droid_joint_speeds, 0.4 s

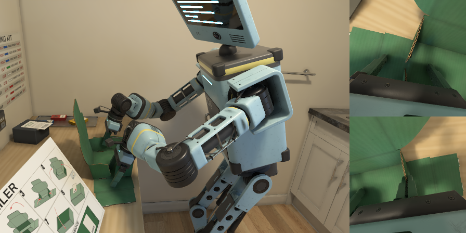R joints 61 8 -42 87 23 -94 30, 570 -68 51, 36 7 -93, 22 -97 1, 3. L joints 79 33 -85 106 35 -85 89, 508 144 18, 45 11 -89, 24 -97 0, 106. Torso joints 464. Base. Camera 398 982 599, -13 -93 -36, -99 10 9

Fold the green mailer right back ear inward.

[-0.02, 0.01, -0.01, 0.01, -0.01, 0.01, 0.00, 0.96, 0.00, 0.00, 0.00, 0.00, 0.00, 0.00, 0.00, 0.04, 0.000, 0.000, 0.000, 0.000]
